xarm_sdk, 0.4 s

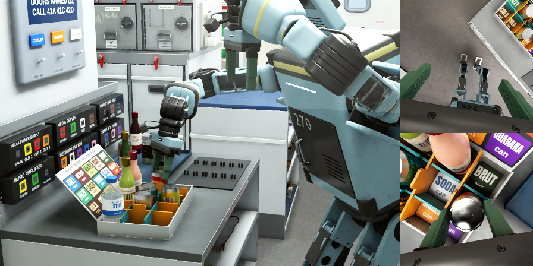R 497 -245 88, 25 7 -97, 27 -96 0, 54. L 401 163 435, 0 0 -100, 0 -100 0, 110. Base. Camera 916 1370 639, -31 -92 -25, -95 32 0
right.set_servo_cartesian([496.8, -245.4, 87.7, 179.8, -15.2, 15.7])
right.set_gripper_position(417)
left.set_servo_cartesian([400.5, 162.9, 435.2, 179.8, -0.2, 0.2])
left.set_gripper_position(850)
base.move(0.0, 0.0, 0.0)

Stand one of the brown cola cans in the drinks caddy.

right.set_servo_cartesian([496.9, -245.5, 93.6, 179.8, -15.1, 15.7])
right.set_gripper_position(482)
left.set_servo_cartesian([400.6, 163.2, 435.0, 179.8, -0.2, 0.2])
